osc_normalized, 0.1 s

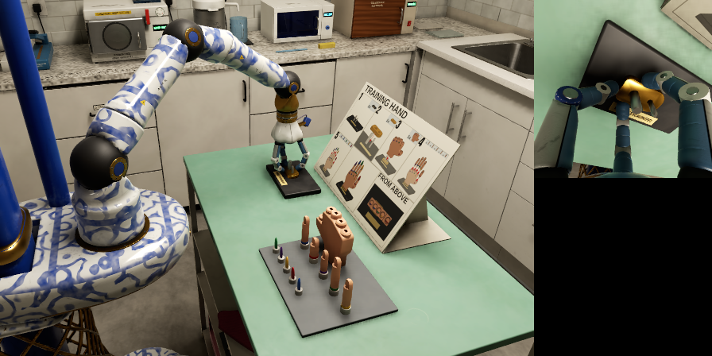R 557 240 30, 1 -3 -100, -2 -100 3, 30, tips 0 -15 145, 29 17 146, -18 10 146. Base. Camera 133 -892 715, 26 82 -52, 95 -30 1

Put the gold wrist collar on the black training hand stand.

[0.000, 0.000, 0.000, 0.000, 0.000, 0.000, 0.56, -0.003, -0.006, 0.000, 0.014, 0.004, 0.003, -0.013, 0.003, 0.003, 0.000, 0.000, 0.000]
